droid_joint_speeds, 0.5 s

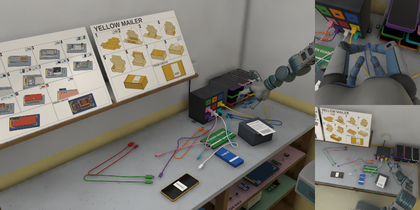R joints 29 -15 25 122 -28 -1 100, 687 -41 109, 60 33 -73, -11 -87 -49, 32, tips 0 -26 157, 26 0 157, 0 26 158, -26 0 157. Torso joints 578. Base. Camera -369 1014 854, 78 -41 -47, -47 -88 -1

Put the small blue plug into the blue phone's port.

[0.03, 0.03, 0.29, -0.11, -0.06, -0.11, -0.17, 0.80, 0.000, 0.000, 0.000, 0.000, 0.000, 0.000, 0.000, 0.000, 0.000, 0.000, 0.000, 0.000, 0.000, 0.000, 0.000, 0.000]
